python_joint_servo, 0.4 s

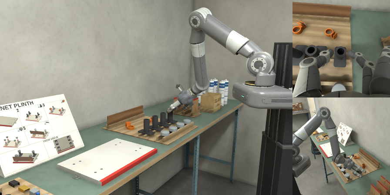R joints 29 50 -26 131 137 60 -81, 433 -418 99, 59 -43 -69, -59 -81 0, 43, tips 0 -35 176, 30 123 159, 0 31 178, -30 123 159. Torso joints 918. Base. Camera 656 1322 535, -3 -98 -20, -100 3 1
arm.servo_j([0.514, 0.867, -0.451, 2.291, 2.387, 1.041, -1.414])
arm.gripper.move(0.043)
arm.move_thumb(0.000, -0.035, 0.176)
arm.move_index(0.030, 0.123, 0.159)
arm.move_middle(0.000, 0.031, 0.178)
arm.move_ring(-0.030, 0.123, 0.159)
torso.move(0.918)
base.move(0.000, 0.000, 0.000)

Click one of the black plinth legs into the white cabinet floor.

arm.servo_j([0.511, 0.922, -0.443, 2.261, 2.409, 1.064, -1.423])
arm.gripper.move(0.014)
arm.move_thumb(0.000, -0.008, 0.167)
arm.move_index(0.030, 0.120, 0.161)
arm.move_middle(0.000, -0.006, 0.163)
arm.move_ring(-0.030, 0.120, 0.161)
base.move(0.000, 0.000, 0.001)
